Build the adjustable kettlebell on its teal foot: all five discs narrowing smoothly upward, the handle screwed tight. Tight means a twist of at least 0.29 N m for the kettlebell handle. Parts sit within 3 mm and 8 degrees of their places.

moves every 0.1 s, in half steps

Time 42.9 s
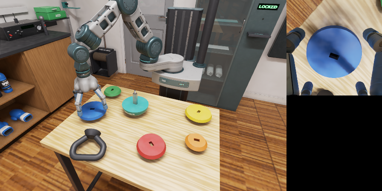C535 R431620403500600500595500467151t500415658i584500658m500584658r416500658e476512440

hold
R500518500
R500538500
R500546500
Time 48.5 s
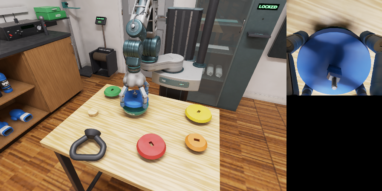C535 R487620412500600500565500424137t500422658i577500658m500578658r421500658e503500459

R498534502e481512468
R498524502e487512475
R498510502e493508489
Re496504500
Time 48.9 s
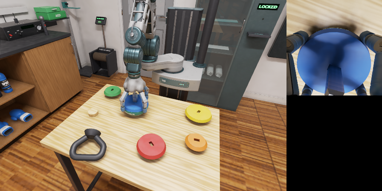C535 R487626412501600500565500424137t500422658i577500658m500578658r421500658e499501452

hold
hold
R500492500500500500500
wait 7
R500500500t500521502i467500501m500466501r534500501
Rt500506501i490500501m500490501r510500501
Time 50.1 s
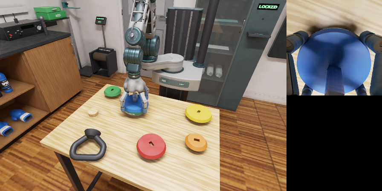C535 R487626412500600500565500424137t500422658i577500658m500578658r421500658e499501452

Rt500499500i501500500m500501500r499500500
Rt500497500i503500500m500503500r497500500
Rm500503500
hold
R502494502m500500501
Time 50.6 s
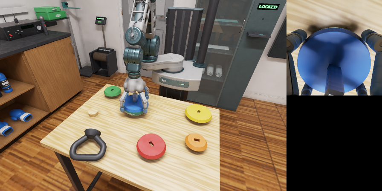C535 R487626412500600500565500424144t500419658i581500658m500582658r418500658e499501452

R506470501m500499500r501500500
R516450500500500502500i501500500m500501500r499500500e510492555
R548454495t500507501i490500501m500490501r510500501e509496549
R579470490t500501500i501500500m500501500r499500500e511500529
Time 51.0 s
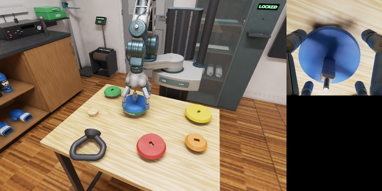C535 R492618412499600500565500424142t500420658i580500658m500581658r419500658e501500461

R599484485t500506501i491500501m500491501r510500501e511502509
R603488485t500497499i504500499m500503499r497500499e514500499
R601492487e517504488
R603494485t500496499
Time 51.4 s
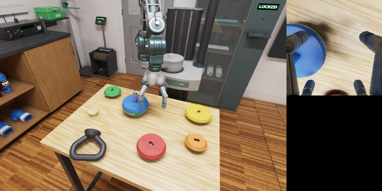C535 R513615409499600500565501424138t500421658i578500658m500578658r422500658e505500461

R603498487i503500499m500503499
R601500487
R601504485
R601506487
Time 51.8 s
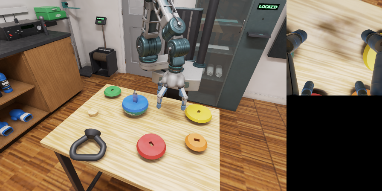C535 R535615406499600500564501424142t500419657i581500657m500581658r420500658e511501453

R601510487
R601510485
R599512485
R593514488
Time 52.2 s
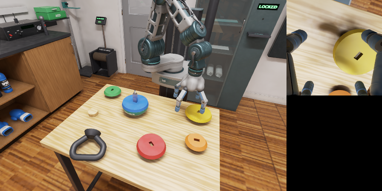C535 R557617403499600500565501424142t500419657i581500657m500581658r420500658e522503443

R577514490
R559510492
R532506497
R510502499
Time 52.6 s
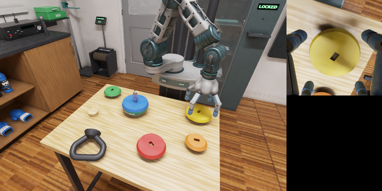C535 R570620401499600500565501424142t500419657i581500657m500581658r420500658e531505437

hold
hold
hold
R500502500
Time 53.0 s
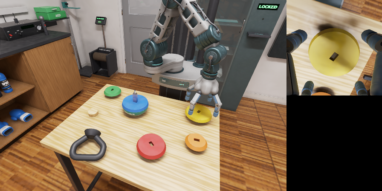C535 R570620401500600500565500424142t500419657i581500657m500581658r420500658e531505437

R500518500
R498536498
R498544498
R498544498
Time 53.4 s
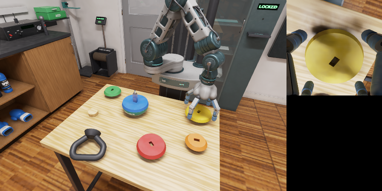C535 R570627401499600500565501424143t500419657i581500657m500581658r420500658e534507433

R500536500
R500526500
R500512500
hold
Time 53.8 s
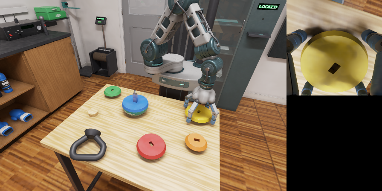C535 R570632401500600500565500424143t500419657i581500657m500581658r420500658e537510431

hold
Rt500512500i488500500m500488500r511500500
hold
Rt500512500i488500500m500488500r511500500
R500500500t500505501i493500501m500493501r506500501
Rt500517501i475500501m500475501r524500501
Rt500528500i458500498m500458498r542500498
Rt500533498i452500495m500451495r548500495
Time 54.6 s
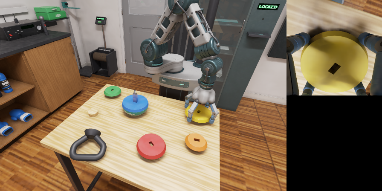C535 R570632401500600500565500424127t500427657i573500658m500574658r427500658e537510431

Rm500452495
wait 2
R494482501500506500500
R484464502500512500500
R464450506500520498500
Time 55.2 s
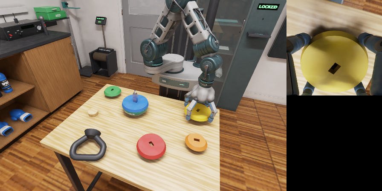C535 R568628401500600500560500420127t500427657i573500658m500574658r427500658e535508432

R443440510500528500500
R431440509500532500500
R425446510500534500500
R421450512500536500500
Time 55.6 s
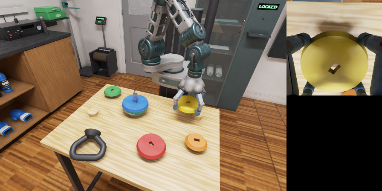C535 R552617403500600500539500408127t500427657i573500658m500574658r427500658e521503443

R421450512500538500500
R421452510500536500500
R421454510500536502500
R421454510500536502500
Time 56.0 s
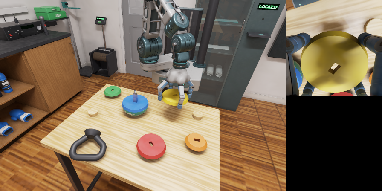C535 R535609406500600500512500401127t500427657i573500658m500574658r427500658e510500456

R421454512500536500500
R419454513500536500500
R419456513500536502500
R419460511500536502500
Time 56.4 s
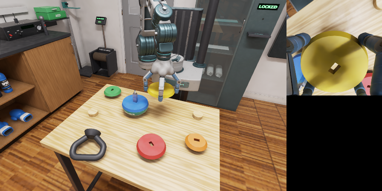C535 R518600409500600500485500401127t500427657i573500658m500574658r427500658e503500469

R417468511500536500500
R413478511500536500500
R413488511500536502500
R419502513502534502500
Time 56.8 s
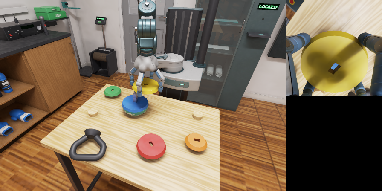C535 R499598411500600500459500409127t500427657i573500658m500574658r427500658e502500475

R427512512500532502500
R441514508500526502500
R458512506500520500500
R480504502
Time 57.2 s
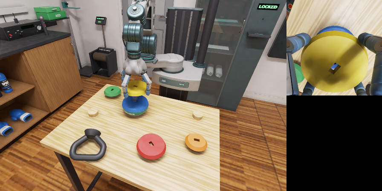C535 R488602413501600501444501417127t500427657i573500658m500574658r427500658e501500473

R494498501498502502500
R500492500498500502500
hold
hold
hold
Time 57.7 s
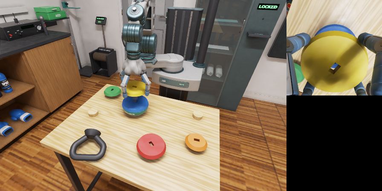C535 R487603413500600500444500417127t500427657i573500658m500574658r427500658e501500473

R502506500
R502518500
R500520500
R500516500e491504487
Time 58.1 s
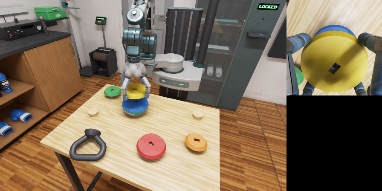C535 R487607412500600500444500417127t500427657i573500658m500574658r427500658e500500470

R500516500e491504487
R502518502e497504486
R502530500e496506478
R500542502e493510469
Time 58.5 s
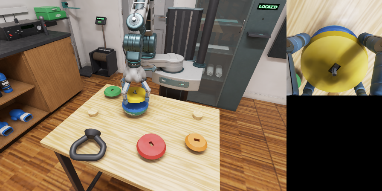C535 R488613412500600500444500417127t500427657i573500658m500574658r427500658e499501466

R500538502e495510468
R500528502e495510476
R500512502e497506488
R500498502e500502498
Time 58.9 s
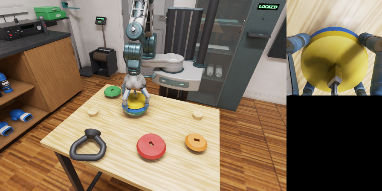C535 R487621412500600500444500417127t500427657i573500658m500574658r427500658e497502460

Re500502502
hold
R500498502t500524500i464500498m500464498r536500498
Rt500508501i488500501m500488501r512500501
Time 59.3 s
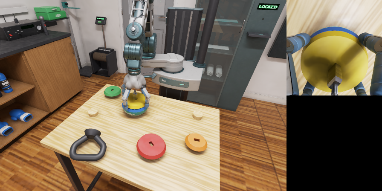C535 R487621412500600500444500417127t500427657i573500658m500574658r427500658e497502460

Rt500499500i501500500m500501500r499500500
Rt500497500i503500500m500503500r497500500
Rt500495500i504500500m500504500r495500500
Rt500496500r496500500
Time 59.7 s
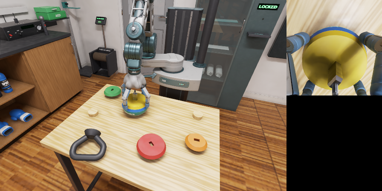C535 R487621413500600500444500417133t500424657i576500658m500576658r424500658e497502460

Rt500496500r499500500
Rt500499500m500501500r500500499
R502496498
R503474494r499500500
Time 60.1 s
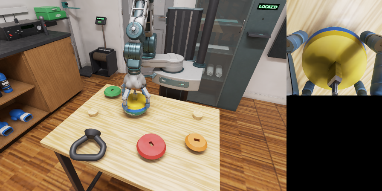C535 R488620412500600500444500417138t500421657i578500658m500578658r422500657e498502460

R506452483t500504500i497500500m500496500r503500500
R517456450t500508501i489500501m500489501r512500501
R527474417t500503500i497500500m500497500r503500500
R531492398t500510501i486500501m500486501r515500501
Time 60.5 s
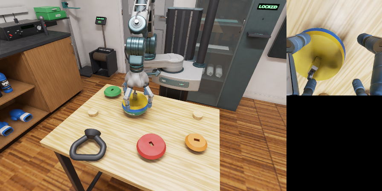C535 R492612400500600500444500417126t500427658i572500658m500572658r429500658e499502458

R533500396t500498499i503500499m500503499r496500499
R533506398
R535510396t500495499i507500499m500507499r492500499
R533514398t500498500r496500500e513534416
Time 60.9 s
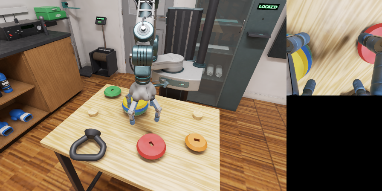C535 R499614377500600501444501417129t500426657i574500657m500574657r426500657e502506438

R534516400
R532518402
R532520404
R527518417
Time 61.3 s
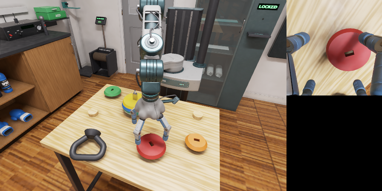C535 R506618357500600501444501417130t500425657i574500657m500574657r425500658e506515420

R521514435
R510508463
R503504488
hold
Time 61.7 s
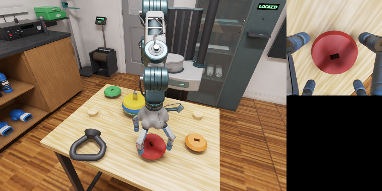C535 R508620350500600500444500417130t500425657i574500657m500574657r425500658e508519412

hold
R500518500
R500538500
R500546500
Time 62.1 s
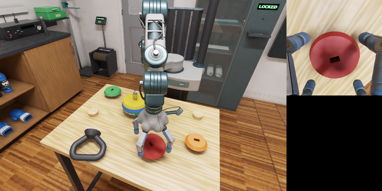C535 R508625350500600500444500417130t500425657i574500657m500574657r425500658e508520411

R500544500
R500534500
R500526500
R500514500
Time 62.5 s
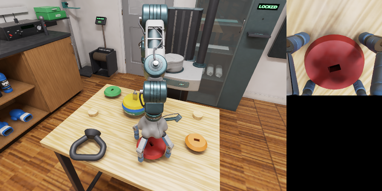C535 R508632350500600500444500417130t500425657i574500657m500574657r425500658e508523408

hold
hold
Rt500506500i494500500m500494500r506500500
Rt500512500i488500500m500488500r512500500
Rt500512500i488500500m500488500
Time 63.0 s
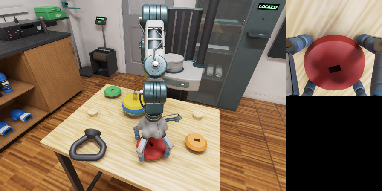C535 R508632350500600500444500417119t500432657i569500657m500570657r431500658e508524408

Rt500501500i497500500m500499500r504500500
Rt500510500i484500500m500483500r516500500
Rt500521499i467500497m500465497r534500497
Rt500531496i453500492m500451492r547500492
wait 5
R500496500
hold
hold
R497476506500496500500
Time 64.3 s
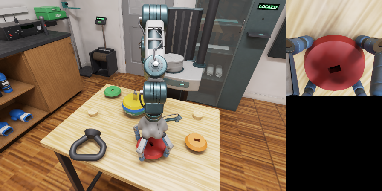C535 R508632350500600500444500417115t500434657i567500658m500568658r432500658e508523408

R494456519500492500500
R486438542500486500500
R480426562502480500500
R474424575500478500500
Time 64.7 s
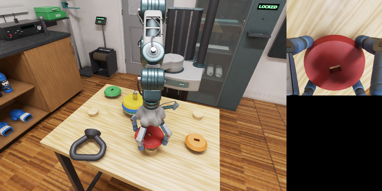C535 R505621358500600500452500412115t500434657i567500658m500568658r432500658e506516418

R473428583500476500500
R473432587502474500500
R473434587502474500500
R473436589502476500500
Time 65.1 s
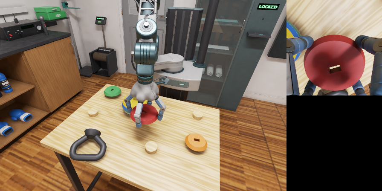C535 R499608376500600499470499405115t500434657i567500658m500568658r432500658e503506438

R471440592502476500500
R470452594502476500500
R468466598502476500500
R468486598502476500500
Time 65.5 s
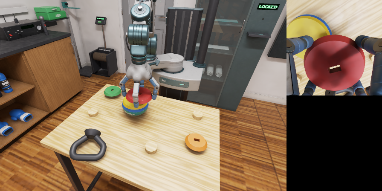C535 R493599396500600500488500401115t500434657i567500658m500568658r432500658e501501460

R471502592502478500500
R477514571502482500500
R485516550500486500500
R493508527
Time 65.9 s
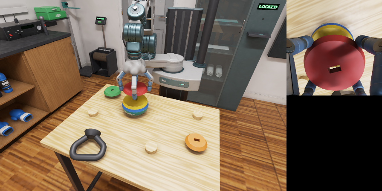C535 R488602411500600500502500400115t500434657i567500658m500568658r432500658e500500472

hold
hold
hold
hold
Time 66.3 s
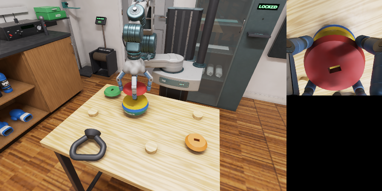C535 R488603413500600500503500400115t500434657i567500658m500568658r432500658e500500473

R498508500
R498522500
R500524502t500529497i455501492r546501492
R500520502i455501492r546501492
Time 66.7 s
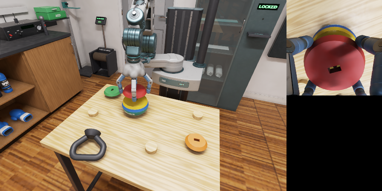C535 R487607413500600500502500400115t500434657i567500658m500568658r432500658e500500470

R500524500i455501492r545501492
R500530500i455501492r545501492
R500532502i455501492r545501492e492510477
R500528502i455501492r545501492e492510479
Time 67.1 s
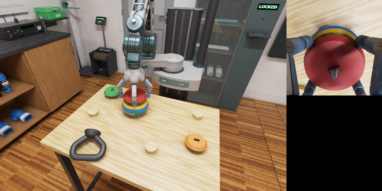C535 R487615413500600500502500400115t500434657i567500658m500568658r433500658e498501465

R500514502i455502492r545502492e497508486
R500502500i455502492r545502492e500504496
Ri455502492r545502492e500502502
Ri455502492r545502492
